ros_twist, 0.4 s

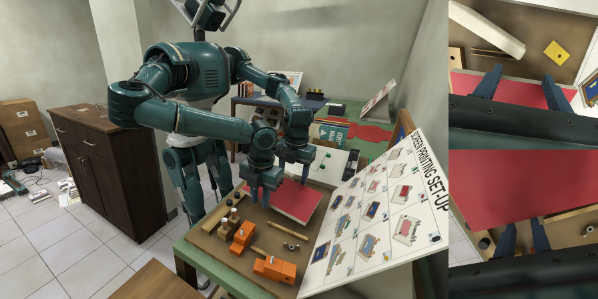R 458 -273 66, 1 8 -100, 100 -8 1, 24. L 499 -117 80, 1 8 -100, 100 -8 0, 64. Base. Camera 649 -723 450, -52 74 -42, 82 57 -1

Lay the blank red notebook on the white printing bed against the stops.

right_twist: {linear: {x: -0.033, y: 0.097, z: 0.070}, angular: {x: -0.01, y: 0.01, z: -0.42}}
right_gripper: {position: 0.024}
left_twist: {linear: {x: 0.026, y: 0.073, z: 0.067}, angular: {x: 0.00, y: 0.01, z: -0.41}}
left_gripper: {position: 0.064}
cmd_vel: {linear: {x: 0.000, y: 0.000}, angular: {z: 0.000}}
